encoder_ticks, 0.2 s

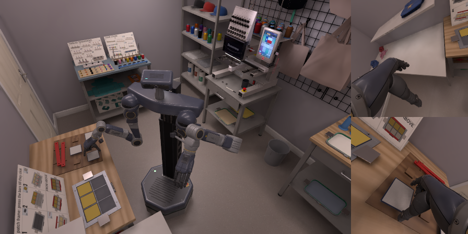R joints 59 4 -10 123 8 -89 -9, 335 -443 29, 2 -2 -100, 79 -61 3, 66, tips 15 -8 124, 15 102 125, 6 43 74, -10 40 66, -21 39 59. L joints 80 99 -45 106 94 -98 30, 409 324 343, 0 0 -100, -100 0 0, 96, tips 15 12 123, 21 -106 124, 4 -106 125, -12 -107 122, -28 -104 102. Torso joints 566. Base. Camera 922 538 1203, -68 -33 -65, -43 90 0
2716,2096,1937,3448,2137,1035,1951,66,15,-8,124,15,102,125,6,43,74,-10,40,66,-21,39,59,2955,3180,1531,3255,3115,938,2393,96,15,12,123,21,-106,124,4,-106,125,-12,-107,122,-28,-104,102,566,0,0,2048

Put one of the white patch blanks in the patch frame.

2716,2081,1938,3442,2135,1055,1945,66,15,-8,124,15,102,125,6,44,74,-10,40,66,-21,39,59,2955,3180,1531,3255,3115,938,2393,96,15,12,123,21,-106,124,4,-106,125,-12,-107,122,-28,-104,102,566,0,0,2048
